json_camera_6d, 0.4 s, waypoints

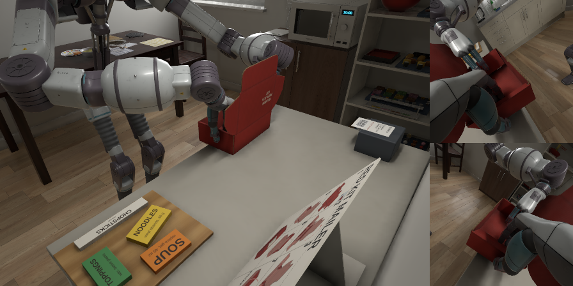R 24 -32 985, 0 85 53, 59 -43 68, 40, tips 22 30 153, 30 88 154, 6 91 154. L 147 -91 1124, 7 80 60, 68 -48 56, 54, tips 21 -21 153, 30 -96 155, 5 -95 155. Base. Camera 565, -2 -84 -54
{"right": {"position": [0.024, -0.032, 0.985], "rotation": [-0.809, -0.310, 0.499, 0.588, -0.431, 0.685], "gripper": 0.040, "thumb": [0.022, 0.030, 0.153], "index": [0.030, 0.088, 0.154], "middle": [0.006, 0.091, 0.154]}, "left": {"position": [0.147, -0.091, 1.124], "rotation": [-0.733, -0.365, 0.573, 0.676, -0.476, 0.562], "gripper": 0.054, "thumb": [0.021, -0.021, 0.153], "index": [0.030, -0.096, 0.155], "middle": [0.005, -0.095, 0.155]}, "base": [0.000, 0.000, 0.000]}

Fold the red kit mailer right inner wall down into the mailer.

{"right": {"position": [0.022, -0.018, 0.988], "rotation": [-0.816, -0.310, 0.488, 0.578, -0.414, 0.703], "gripper": 0.032, "thumb": [0.022, 0.034, 0.152], "index": [0.030, 0.085, 0.154], "middle": [0.006, 0.089, 0.154]}, "left": {"position": [0.148, -0.079, 1.132], "rotation": [-0.735, -0.364, 0.572, 0.672, -0.502, 0.544], "gripper": 0.060, "thumb": [0.021, -0.021, 0.153], "index": [0.030, -0.106, 0.156], "middle": [0.005, -0.095, 0.155]}, "base": [0.000, 0.000, 0.000]}
